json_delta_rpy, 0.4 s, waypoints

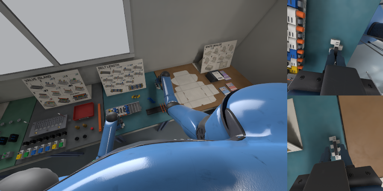R 673 -342 56, 39 0 -92, -1 -100 0, 30. L 349 120 25, 0 0 -100, -99 -11 0, 9. Base. Camera 96 -19 848, 51 -14 -85, -27 -96 0

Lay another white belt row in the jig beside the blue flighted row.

{"right": {"position": {"x": 0.7, "y": 1.5, "z": -26.6}, "rotation": {"roll": -0.1, "pitch": 8.4, "yaw": -0.7}, "grip": 0.00}, "left": {"position": {"x": 0.4, "y": 0.1, "z": -0.2}, "rotation": {"roll": -0.1, "pitch": -0.1, "yaw": 0.1}, "grip": 0.00}, "base": {"forward": 0.1, "left": 0.0, "turn_left": 0.0}}
